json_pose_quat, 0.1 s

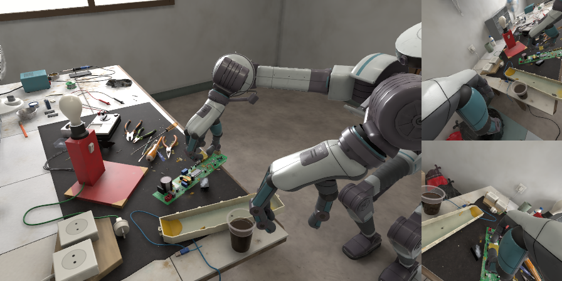R 838 -249 103, 2 1 -100, 99 10 2, 6, tips 24 38 133, 27 74 136, 9 55 82. L 869 137 215, -1 1 -100, -81 59 1, 56, tips 21 -19 153, 30 -96 154, 5 -96 155. Camera 1165 380 603, -41 -74 -53, -86 50 -2
{"right": {"position": [0.838, -0.249, 0.103], "rotation": [0.005, 0.671, 0.742, 0.010], "gripper": 0.006, "thumb": [0.024, 0.038, 0.133], "index": [0.027, 0.074, 0.136], "middle": [0.009, 0.055, 0.082]}, "left": {"position": [0.869, 0.137, 0.215], "rotation": [0.002, 0.454, -0.891, -0.005], "gripper": 0.056, "thumb": [0.021, -0.019, 0.153], "index": [0.030, -0.096, 0.154], "middle": [0.005, -0.096, 0.155]}}

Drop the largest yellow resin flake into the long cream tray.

{"right": {"position": [0.843, -0.197, 0.104], "rotation": [0.005, 0.687, 0.727, 0.010], "gripper": 0.000, "thumb": [0.024, 0.041, 0.132], "index": [0.028, 0.070, 0.134]}, "left": {"position": [0.869, 0.137, 0.216], "thumb": [0.022, -0.019, 0.153]}}
